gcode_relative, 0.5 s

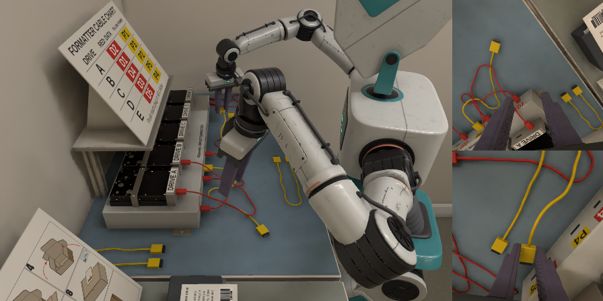R 573 -230 66, 16 -20 -97, 77 64 0, 23. L 376 321 210, 25 -7 -97, 26 97 0, 44. Base. Camera 217 867 722, 24 -77 -60, -96 -29 -1

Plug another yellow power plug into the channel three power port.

T1 G91 G1 X-38.2 Y105.3 Z1.6 A-0.2 B-0.1 C40.5 S0.0
